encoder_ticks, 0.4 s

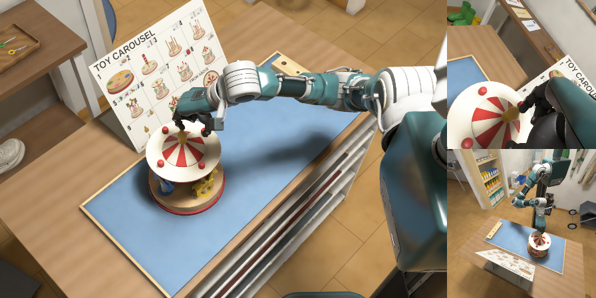R joints -2 42 6 128 25 -89 36, 448 -322 275, 2 -2 -100, 94 -33 3, 27, tips 15 18 124, 15 76 125, 6 43 74, -10 40 66, -22 39 59. Torso joints 891. Base. Camera 392 365 1193, -1 -56 -83, -100 2 1
2029,2529,2120,3504,2330,1030,2459,27,15,18,124,15,76,125,6,43,74,-10,40,66,-22,39,59,891,0,0,2048

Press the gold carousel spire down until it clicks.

2033,2530,2121,3499,2341,1021,2457,28,15,18,124,15,76,125,6,43,74,-10,40,66,-21,39,60,890,0,0,2048
